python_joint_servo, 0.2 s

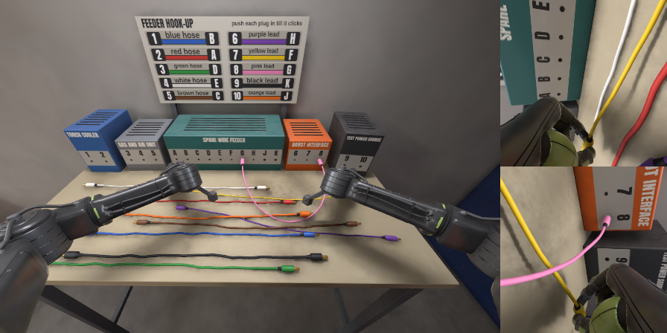R joints 70 45 -81 98 19 -94 38, 564 -343 41, -1 -71 -71, 100 -3 1, 1, tips 14 35 123, 19 59 124, 6 44 63, -10 41 57, -21 41 52. L joints 69 38 -79 94 17 -93 35, 588 294 39, 4 70 -71, -100 4 -1, 2, tips 15 -35 123, 16 -59 124, 6 -44 63, -10 -41 57, -22 -41 52. Torso joints 393. Base. Camera 111 1 514, 79 1 -62, 1 -100 0
right.servo_j([1.222, 0.792, -1.418, 1.713, 0.340, -1.635, 0.669])
right.gripper.move(0.001)
right.move_thumb(0.014, 0.035, 0.123)
right.move_index(0.019, 0.059, 0.124)
right.move_middle(0.006, 0.044, 0.063)
right.move_ring(-0.010, 0.041, 0.057)
right.move_little(-0.021, 0.041, 0.052)
left.servo_j([1.203, 0.659, -1.378, 1.632, 0.305, -1.629, 0.617])
left.gripper.move(0.002)
left.move_thumb(0.015, -0.035, 0.123)
left.move_index(0.016, -0.059, 0.124)
left.move_middle(0.006, -0.044, 0.063)
left.move_ring(-0.010, -0.041, 0.057)
left.move_little(-0.022, -0.041, 0.052)
torso.move(0.393)
base.move(0.000, 0.000, 0.000)

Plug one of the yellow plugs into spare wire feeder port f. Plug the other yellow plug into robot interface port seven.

right.servo_j([1.257, 0.837, -1.396, 1.845, 0.381, -1.735, 0.663])
right.gripper.move(0.000)
right.move_thumb(0.017, 0.045, 0.120)
right.move_index(0.017, 0.048, 0.121)
right.move_ring(-0.011, 0.042, 0.056)
right.move_little(-0.021, 0.041, 0.051)
left.servo_j([1.238, 0.699, -1.355, 1.766, 0.346, -1.738, 0.611])
left.gripper.move(0.000)
left.move_thumb(0.017, -0.044, 0.120)
left.move_index(0.018, -0.050, 0.121)
left.move_middle(0.006, -0.045, 0.063)
left.move_little(-0.021, -0.041, 0.051)
